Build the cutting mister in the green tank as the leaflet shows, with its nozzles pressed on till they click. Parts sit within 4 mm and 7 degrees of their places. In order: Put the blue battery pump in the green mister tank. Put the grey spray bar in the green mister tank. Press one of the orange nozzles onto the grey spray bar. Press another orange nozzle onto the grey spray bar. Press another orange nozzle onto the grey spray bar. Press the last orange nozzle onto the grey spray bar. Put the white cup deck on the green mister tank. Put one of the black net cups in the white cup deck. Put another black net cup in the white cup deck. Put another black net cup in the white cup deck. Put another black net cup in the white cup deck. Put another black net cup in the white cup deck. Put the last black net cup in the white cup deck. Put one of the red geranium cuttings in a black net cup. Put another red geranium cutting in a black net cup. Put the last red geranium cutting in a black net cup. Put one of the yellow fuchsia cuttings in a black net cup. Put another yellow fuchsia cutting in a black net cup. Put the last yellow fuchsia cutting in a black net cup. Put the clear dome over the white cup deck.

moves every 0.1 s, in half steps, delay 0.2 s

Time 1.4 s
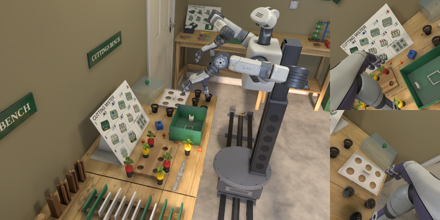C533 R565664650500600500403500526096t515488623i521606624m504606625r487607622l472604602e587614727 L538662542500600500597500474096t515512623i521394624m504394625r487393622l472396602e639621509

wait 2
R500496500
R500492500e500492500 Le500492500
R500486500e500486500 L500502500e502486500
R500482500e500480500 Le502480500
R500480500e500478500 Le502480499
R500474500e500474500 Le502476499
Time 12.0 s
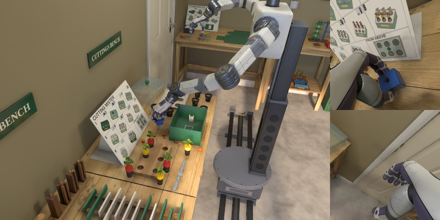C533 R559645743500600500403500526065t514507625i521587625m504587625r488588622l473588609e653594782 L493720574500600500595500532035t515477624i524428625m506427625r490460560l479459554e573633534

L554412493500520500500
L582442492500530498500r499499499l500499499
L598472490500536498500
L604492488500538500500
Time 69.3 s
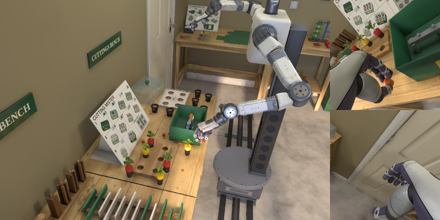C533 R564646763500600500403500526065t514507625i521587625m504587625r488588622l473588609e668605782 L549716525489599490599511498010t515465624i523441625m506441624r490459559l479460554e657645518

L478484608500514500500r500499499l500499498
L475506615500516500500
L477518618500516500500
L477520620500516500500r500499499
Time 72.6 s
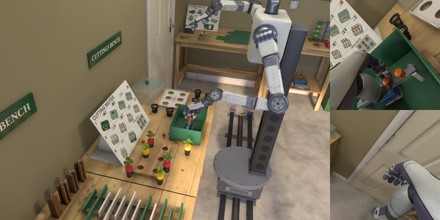C533 R565646764500600500403500526065t514507625i521587625m504587625r488588622l473588609e668605781 L540724577485599493596513474008t514464623i525441625m506440625r490457556l478458551e642671534

L500494500
hold
hold
hold
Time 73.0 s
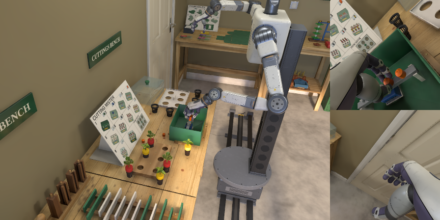C533 R564646763500600500403500526065t514507625i521587625m504587625r488588622l473588609e668605782 L540723577486599493596511474009t514464624i525441625m506440625r490457556l478458551e642671534

hold
hold
L500502500t503480492i497510496
L500504500t502485495i498508498m500508497
L500504500t501495499i499503499m500503499
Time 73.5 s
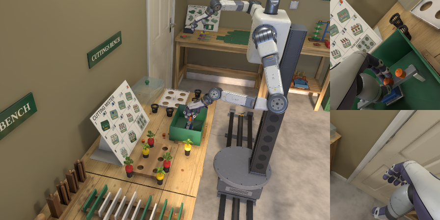C533 R564646763500600500403500526065t514507625i521587625m504587625r488588622l473588609e668605782 L540723577486599493596511474009t514464624i524441625m506440625r490457556l478458551e642671534

Lt500501500i500499500m500499500
L500502500t500503500i500497500m500497500
Lt500504500i500495500m500495500
Lt501506500i500494500m500494500r500500503l500501503
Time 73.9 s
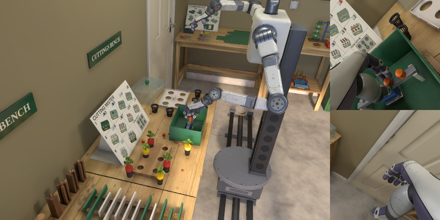C533 R564646763500600500403500526065t514507625i521587625m504587625r488588622l473588609e668605782 L540723577486599493596512474013t514467624i525439626m506438626r490457556l478458551e642671534

Lm500496500r500501504
Li499498500m500499500r500502507l501502506
L500496500i499500500r500501504l501501503
L500478500r500499503
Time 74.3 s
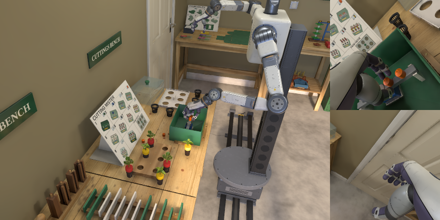C533 R564646763500600500403500526065t514507625i521587625m504587625r488588622l473588609e668605782 L540724577486599493596511474024t515472624i524433626m506433626r490459561l478460554e642671534

L500454500r500500502l500500502
L500428500
L500410500r500500502
L500402500r500501502l500500502
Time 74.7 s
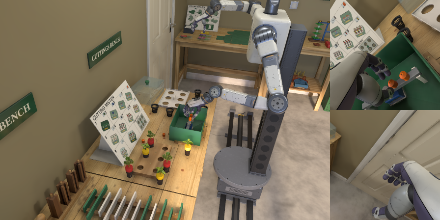C533 R564646763500600500403500526065t514507625i521587625m504587625r488588622l473588609e668605782 L540716578486599493596512474024t515473624i524434626m506434626r490459564l478461558e641669532

L500404500
L500420500
L500440500e478480480
L500468500l501500500e486486486
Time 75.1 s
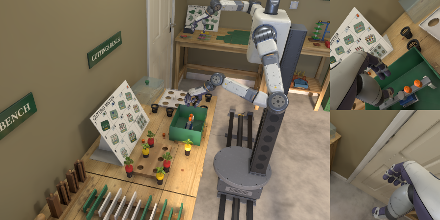C533 R564646763500600500403500526065t515507625i521587625m504587625r488588622l473588609e668605782 L540697577486599493596512474024t515473624i524434626m506434626r490460566l478461559e636664526

hold
hold
hold
B500504500
B500515500
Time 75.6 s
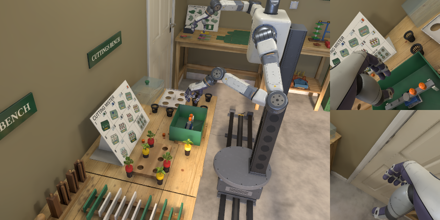C533 R564646763500600500403500526065t514507625i521587625m504587625r488588622l473588609e668604782 L540693577486599493596512474024t515473624i524434626m506434626r490460566l479461559e634663525

B500527500
B500530500
B500521500
hold
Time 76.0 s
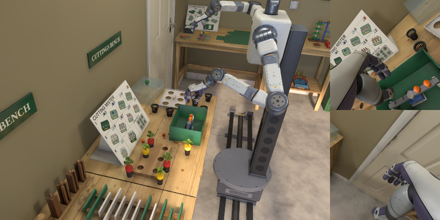C533 R562647756500600500403500526065t515507625i521587625m504587625r488588622l473588609e665605773 L538693570486599493596512474024t515473624i524434626m506434626r490460566l479461559e632663517

hold
hold
hold
hold
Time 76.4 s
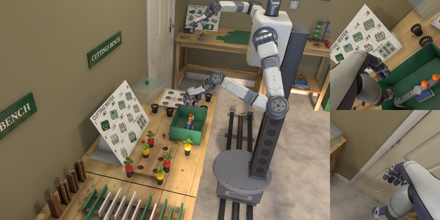C533 R562647754500600500404500526065t515507625i521587625m504587625r488588622l473588609e665604771 L537693568486599493596512474024t515473624i524434626m506434626r490460566l479461559e632663515

hold
hold
hold
hold
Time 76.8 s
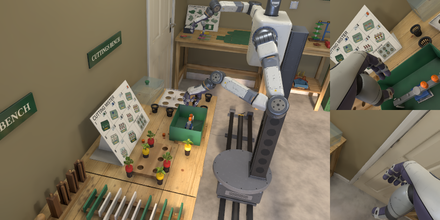C533 R561646752500600500403500526065t515507625i521587625m504587625r488588622l473588609e665604771 L537693567486599494596512474024t515473624i524434626m506434626r490460566l479461559e632663515

hold
L488504494502510498500t500501501i500499500m500499500
L474506487502518496500
L460506483504528494500t500501500
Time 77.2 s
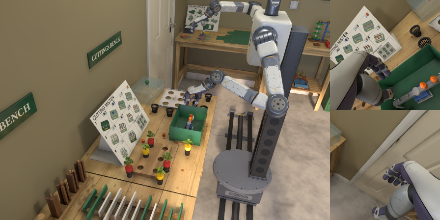C533 R562647754500600500403500526065t515507625i521587625m504587625r488588622l473588609e665605772 L537693568487599494595511472025t515473624i524433626m506433626r490460566l479461559e631662514

L454504485504532492500
L450504485504536492500
L452506485504536492500
L452506481506534494500
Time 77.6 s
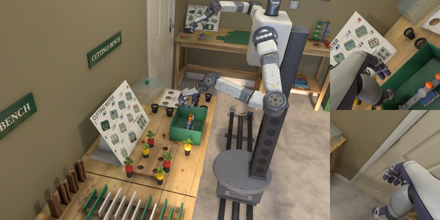C533 R562646753500600500403500526065t515507625i521587625m504587625r488588622l473588609e665604771 L528694565491600498588507452026t515474624i524433626m506433626r490460566l479461559e621652506

L452506481506534494500
L450506481506534492500
L450506483504534492500
L450506483506536492500
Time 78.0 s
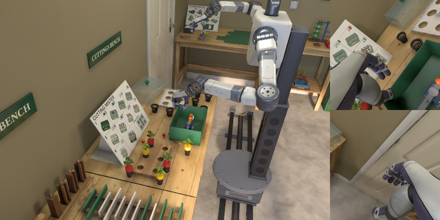C533 R562646753500600500403500526065t515507625i521587625m504587625r488588622l473588609e665604771 L519696561496600503574505433027t515474624i524433626m506433626r490460566l479461559e609642503

L452506485506536492500
L452506485506536494500
L452508485504536494500
L452510483504536494500
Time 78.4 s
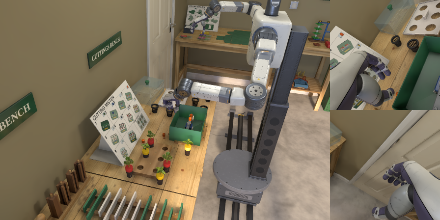C533 R562646753500600500403500526065t515507625i521587625m504587625r488588622l473588609e665604771 L509697558503600508556505417027t515474624i524433626m506433626r490460566l479461559e596647509

L454514485504534492500
L466528491502524494500
L482542496500514498500
L494534498
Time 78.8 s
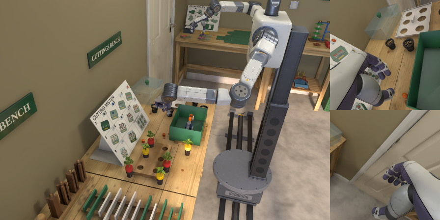C533 R562646753500600500403500526065t515507625i521587625m504587625r488588622l473588609e665604771 L500700555509599510537506407027t515474624i524433626m506433626r490460566l479461559e582650520

hold
L500502498500500500500
hold
hold
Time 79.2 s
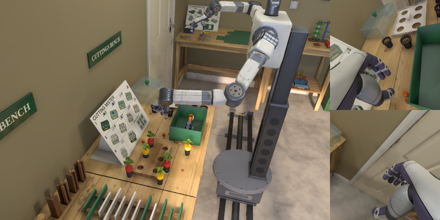C533 R562646753500600500403500526065t515507625i521587625m504587625r488588622l473588609e665604771 L500704555509599509534505406027t515474624i524433626m506433626r490460566l479461559e580652522

hold
L500526500
L500556498
L500588500
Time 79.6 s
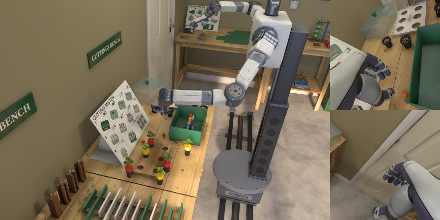C533 R562646753500600500403500526065t515507625i521587625m504587625r488588622l473588609e665604771 L500706555510599509534505406027t515474624i524433626m506433626r490460566l479461559e580652523

L498600500
L500604502
L498596500
L500576500
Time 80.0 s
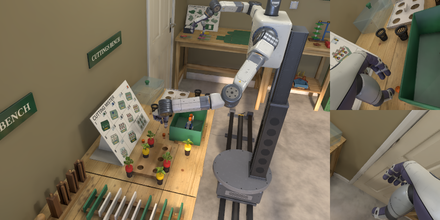C533 R562646753500600500403500526065t515507625i521587625m504587625r488588622l473588609e665605771 L500724555510599510534506406027t515474624i524433626m506433626r490460566l479461559e578658530

L500558500
L500532500
hold
hold
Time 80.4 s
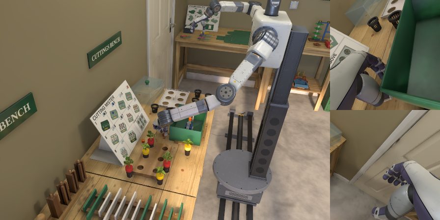C533 R562646753500600500403500526065t515507625i521587625m504587625r488588622l473588609e665604771 L500737555510599509534506406027t515474624i524433626m506433626r490460566l479461559e574660538

Lt500495500i500506500m500506500
hold
Lt500495500i500506500m500506500
Lt500496500i500506500m500506500
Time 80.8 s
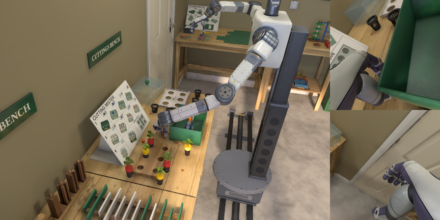C533 R562646753500600500403500526065t515507625i521587625m504587625r488588622l473588609e665604771 L500737555510599509534505406019t515470624i524437626m506437626r490460566l479461559e574660538

Lt500496500i500506500m500506500
Lt500501500i500507500m500503500
Lt501494498i499503498m500503498r500500499
Lt502486496i499504498m499505497r500500497l500500498
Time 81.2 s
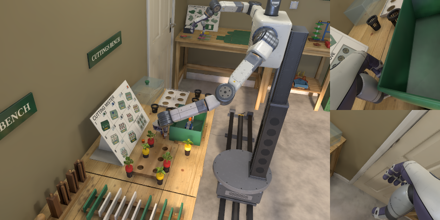C533 R562646753500600500403500526065t515507625i521587625m504587625r488588622l473588609e665604771 L500737555510599509534505406013t515470625i524443626m506442626r490460566l479461559e574660538

L500498500t502482494i498505497m499505496
L500476500t502484495m500506497r500500497l501500497
L500448500i498508497m500507497r500500497
L500416498i499509497r500500497l500500498
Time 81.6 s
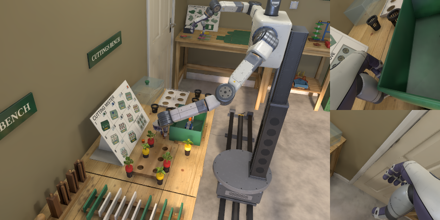C533 R562647753500600500403500526065t515507625i521587625m504587625r488588622l473588609e665605771 L500735555510599509534505406010t515467624i524442626m506442625r490460563l479461557e574660537

L502398500500498500500r500500497l500500498e529474441
L512388502e537468435
L532394507500496500500t502483495i498509497m500508497r500500497l500499498e548468433
L562418511500492500500l500499498e574470426
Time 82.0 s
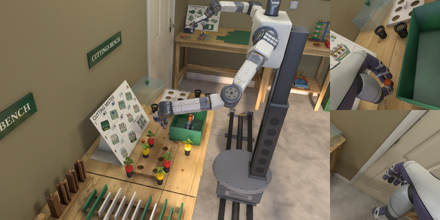C533 R562647753500600500403500526065t515507625i521587625m504587625r488588622l473588609e665605771 L500717555509599509535505407010t515467624i524442625m506442625r491460560l479461554e580656526

L590452516502488500500r499499498l500499498
L610482522502486498500m499509496l500499498
L612502523502484500500
L605530524502486500500r500499499l500499499
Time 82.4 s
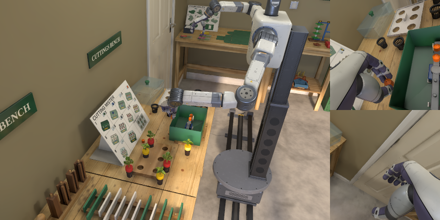C533 R562647753500600500403500526065t515507625i521587625m504587625r488588622l473588609e665605771 L513705557508599509541505409010t515467624i524442626m507442626r490460557l479459552e592651514

L590552520502488500500
L558566513
L526562505500496498500r500498499
L506542500
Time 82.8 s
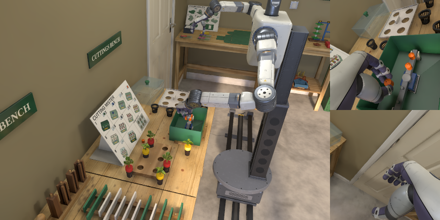C533 R562646753500600500403500526065t515507625i521587625m504587625r488588622l473588609e665605771 L534713562507599510550506413010t515467624i524442626m506442626r490459556l478458551e612647504

hold
hold
hold
L502504502502500506500t502481493i497511496m499510496
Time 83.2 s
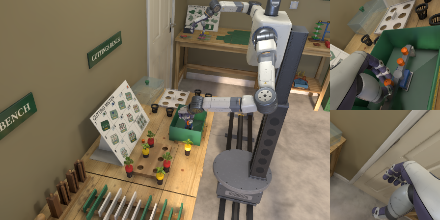C533 R562646753500600500403500526065t515507625i521587625m504587625r488588622l473588609e665605771 L535719562508599510550505414010t515467624i524442626m506442626r490457556l478458551e613649506

L502508500506500510500t502477491i497513495m499511494
L502512500
L500512498
L500514500t503477491m500511495
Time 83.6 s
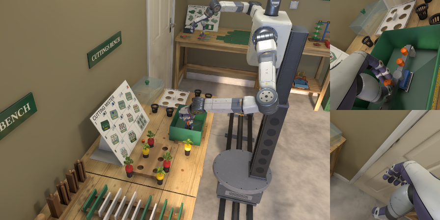C533 R562646753500600500403500526065t515507625i521587625m504587625r488588622l473588609e665605771 L535720562504599513550509414009t515466624i524443626m506442625r490457556l478458551e615651506

L502514500
L502514500
L502516500
L502520498
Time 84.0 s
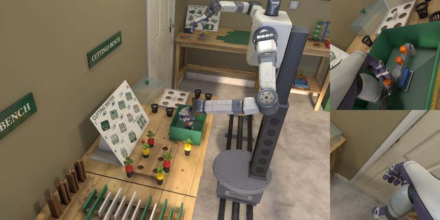C533 R562646753500600500403500526065t515507625i521587625m504587625r488588622l473588609e665604771 L535722562503599513550510414009t515466624i524442626m506442625r490457556l478458551e615652507

L502522498
L502522498
hold
hold
